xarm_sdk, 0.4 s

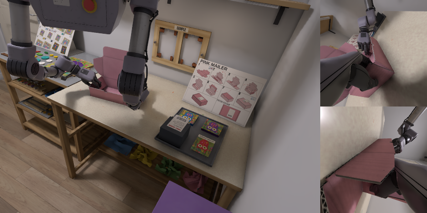R 285 -144 37, 84 -13 -52, 18 98 3, 0, tips 12 39 124, 21 50 126, 5 51 125, -12 43 56, -28 40 51. L 299 89 40, 33 -28 -90, 23 95 -21, 23, tips 13 -38 124, 23 -77 126, 5 -75 125, -12 -46 60, -28 -40 51. Base. Camera -766 -271 676, 82 -6 -56, 1 -99 12
right.set_servo_cartesian([284.8, -143.9, 36.5, 176.3, 58.6, 166.6])
right.set_gripper_position(0)
right.move_thumb(11.6, 38.9, 123.5)
right.move_index(20.6, 50.0, 125.5)
right.move_middle(5.0, 51.0, 125.2)
right.move_ring(-11.7, 42.5, 55.8)
right.move_little(-27.8, 40.3, 50.6)
left.set_servo_cartesian([299.3, 88.6, 40.1, -167.1, 22.2, 171.4])
left.set_gripper_position(203)
left.move_thumb(13.2, -38.2, 124.0)
left.move_index(23.2, -77.2, 125.6)
left.move_middle(5.0, -75.1, 124.7)
left.move_ring(-12.0, -46.0, 59.7)
left.move_little(-27.6, -39.5, 51.2)
base.move(0.0, 0.0, 0.0)

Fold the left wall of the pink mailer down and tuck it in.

right.set_servo_cartesian([282.8, -145.2, 34.2, 176.8, 58.3, 167.1])
right.move_thumb(19.4, 73.3, 106.2)
right.move_index(18.7, 27.8, 114.7)
right.move_middle(5.0, 38.9, 118.8)
right.move_ring(-11.6, 42.6, 55.7)
right.move_little(-27.6, 40.4, 50.5)
left.set_servo_cartesian([295.4, 84.1, 32.8, -166.1, 21.6, 171.7])
left.set_gripper_position(60)
left.move_thumb(21.1, -73.1, 106.0)
left.move_index(22.2, -70.0, 126.4)
left.move_middle(5.0, -68.0, 126.0)
left.move_ring(-11.8, -44.5, 58.7)
left.move_little(-27.3, -39.2, 51.4)
base.move(-0.1, 0.0, 0.0)
